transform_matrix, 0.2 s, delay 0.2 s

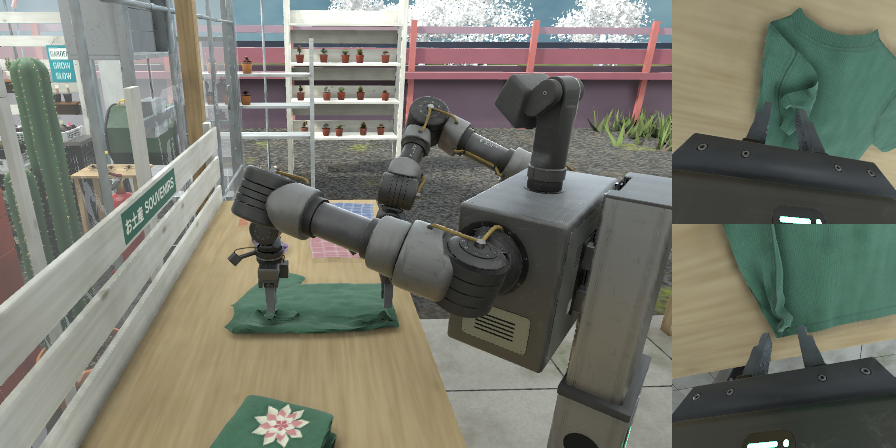R 384 -3 874, 0 0 -100, 67 -74 0, 36. L 601 190 865, 0 0 -100, 67 -75 0, 33. Base. Camera -200 906 1486, 59 -72 -36, -77 -64 0
right matrix: 0.743 0.669 0.000 0.384 0.669 -0.743 -0.003 -0.003 -0.002 0.002 -1.000 0.874; gripper: 0.036
left matrix: 0.746 0.666 0.002 0.601 0.666 -0.746 0.005 0.190 0.005 -0.003 -1.000 0.865; gripper: 0.033
base: 0.000 0.000 0.000

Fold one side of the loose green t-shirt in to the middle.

right matrix: 0.746 0.666 -0.001 0.383 0.666 -0.746 -0.003 -0.001 -0.002 0.002 -1.000 0.831
left matrix: 0.748 0.664 0.003 0.602 0.664 -0.748 0.005 0.191 0.005 -0.001 -1.000 0.824
